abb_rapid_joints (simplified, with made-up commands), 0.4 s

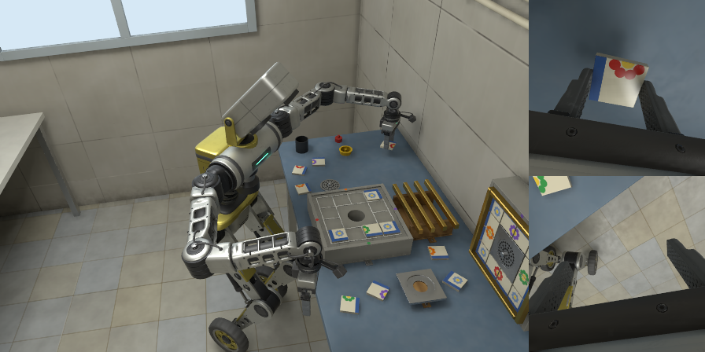R joints 92 59 -81 92 92 -101 14, 467 -326 156, 0 0 -100, 33 -94 0, 110. L joints 98 85 -104 67 93 -85 -17, 363 623 65, 0 0 -100, 1 -100 0, 55. Torso joints 323. Base. Camera 828 -993 1161, -46 64 -61, 84 53 -8
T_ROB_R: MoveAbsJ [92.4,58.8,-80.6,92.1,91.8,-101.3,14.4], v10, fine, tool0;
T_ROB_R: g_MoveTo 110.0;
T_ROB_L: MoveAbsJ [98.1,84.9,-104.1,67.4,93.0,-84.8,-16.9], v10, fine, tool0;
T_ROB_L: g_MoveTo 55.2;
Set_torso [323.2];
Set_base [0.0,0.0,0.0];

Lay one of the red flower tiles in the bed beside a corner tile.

T_ROB_L: MoveAbsJ [98.8,87.6,-101.7,79.3,91.0,-87.2,-25.4], v150, fine, tool0;
T_ROB_L: g_MoveTo 45.1;
